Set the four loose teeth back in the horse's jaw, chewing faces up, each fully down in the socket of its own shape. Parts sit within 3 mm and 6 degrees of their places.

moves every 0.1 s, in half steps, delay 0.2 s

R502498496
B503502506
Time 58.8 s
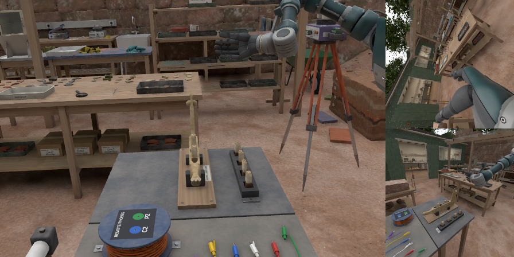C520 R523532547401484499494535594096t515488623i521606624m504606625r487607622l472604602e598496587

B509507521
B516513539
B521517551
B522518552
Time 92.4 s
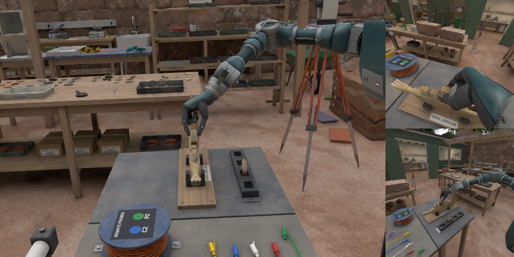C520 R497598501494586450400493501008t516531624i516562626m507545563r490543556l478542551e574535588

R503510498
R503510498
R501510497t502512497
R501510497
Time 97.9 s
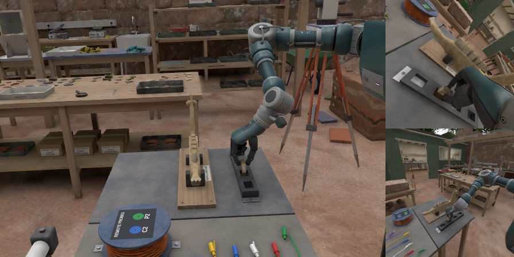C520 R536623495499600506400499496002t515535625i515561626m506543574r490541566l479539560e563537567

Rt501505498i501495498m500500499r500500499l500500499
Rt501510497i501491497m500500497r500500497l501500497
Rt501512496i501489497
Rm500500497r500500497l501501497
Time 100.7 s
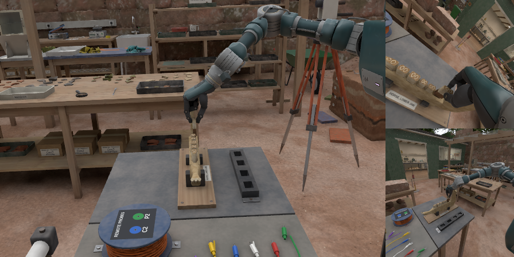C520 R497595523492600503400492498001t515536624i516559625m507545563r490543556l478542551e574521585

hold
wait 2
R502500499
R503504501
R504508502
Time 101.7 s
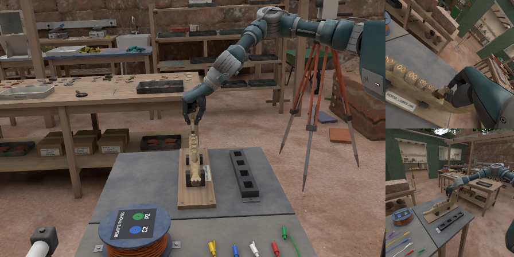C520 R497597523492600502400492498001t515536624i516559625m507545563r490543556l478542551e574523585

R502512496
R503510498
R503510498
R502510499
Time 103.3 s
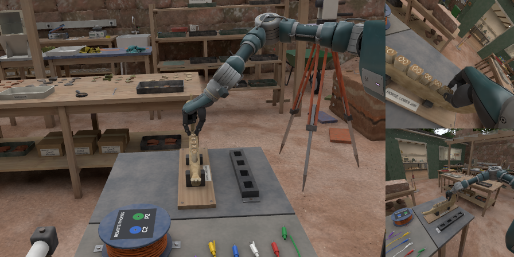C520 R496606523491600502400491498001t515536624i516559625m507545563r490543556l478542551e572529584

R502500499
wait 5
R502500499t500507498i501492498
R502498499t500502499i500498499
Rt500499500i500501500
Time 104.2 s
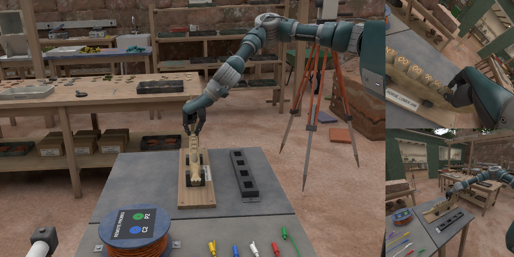C520 R496606523492600502400492498001t515536624i516559626m507545563r490543556l478542551e572529584

R502496499t500499500i500501500
R502488496t500499500i500502500
R502478496t500501500i500500499
R507466496t500497500i499503500
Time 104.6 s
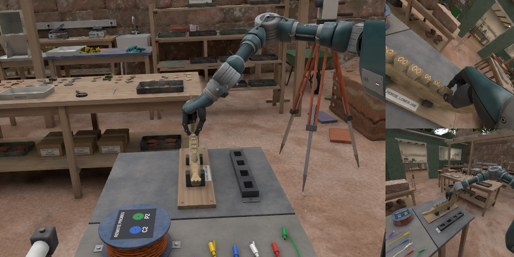C520 R496606523492600502400492498004t515534625i516561626m507545563r490543556l478542551e572528584

R514460496t500491500i499509500m500500502r500498503l500499501
R537462495497502499500t500485500i499514500m500499507r500498506l501498505
R564470489494502499500t500483500i500517500m500499505r500499505l500499504
R588476485493504500500t500482500i500517500m500500506r500500503l500499502
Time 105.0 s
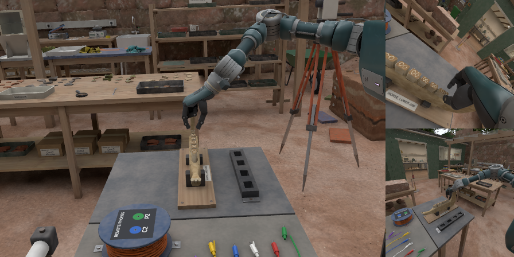C520 R500598523492600501400492499016t515525625i515570625m507544565r490541559l478540553e574524587

R602480483489504498500t500482500i500517500m500500506r500500502l500500502
R599482483480508499500t500482500i500516500r500500502
R588484485472512497500r500500502e540508546
R573488488467514498500r500500502l501500502e539510541
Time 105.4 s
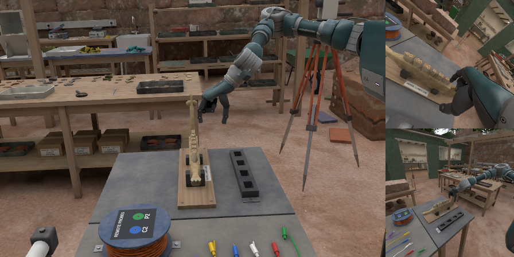C520 R519594520492599493400492503051t515502625i515592626m507544573r490541563l478540556e581523595

R557486489466514499500r500500502e540518543
R547488488466514499500r500500502e539526541
R539492491466514499500l500500501e538528535
R531494492469512501500
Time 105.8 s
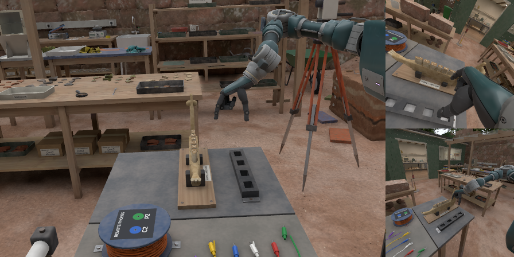C520 R531591517491595470401495515059t515496625i515597625m507544574r490541565l479540558e589527604

R524494493475508502500
R517496493484506501500
R511498495491504501500
R504498495496502501500
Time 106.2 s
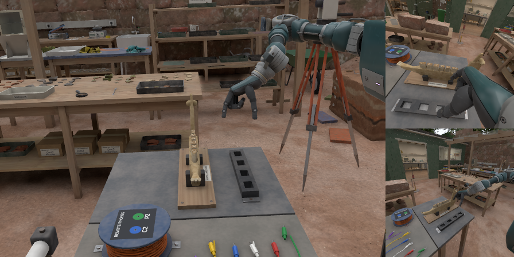C520 R536590516487588454403498522059t515496625i515597625m507544574r490541566l478540559e594531609

hold
R502500499
hold
R503500498
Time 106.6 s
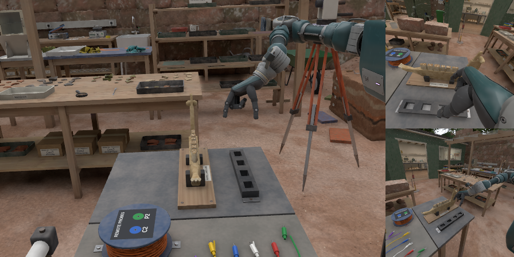C520 R536590516487587452403498523059t515496625i515597625m507544574r490541566l478540559e595532609

hold
hold
hold
hold
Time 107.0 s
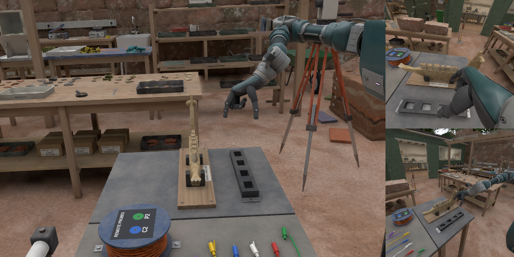C520 R537590516487587452403498523059t515496625i515597625m507544574r490541566l478540559e595532609

hold
hold
hold
hold
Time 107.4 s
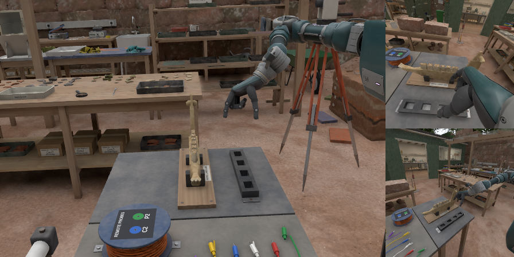C520 R537590516487587452403498523059t515496625i515597625m507544574r490541566l478540559e595532609

done
